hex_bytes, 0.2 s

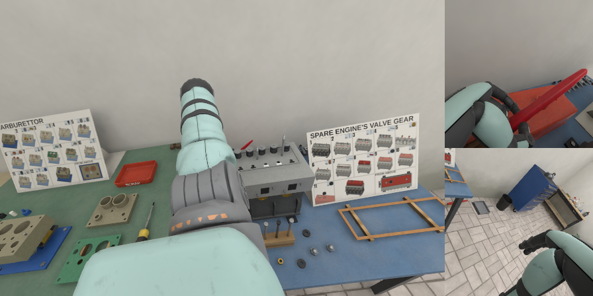R 444 290 -336, 0 100 0, 92 0 39, 81, tips 13 -10 103, 18 89 104, 3 90 105. L -8 540 571, 81 49 -31, -19 -27 -94, 4, tips 15 -27 90, 16 -49 90, 5 -38 52. Base. Head 80 39. Camera 1364, -9 64 76, 99 14 0

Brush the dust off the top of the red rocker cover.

8058017FF8008008000008008008008008008008008008008F885775B800800800FFF800800800800800800800800800800800800800800
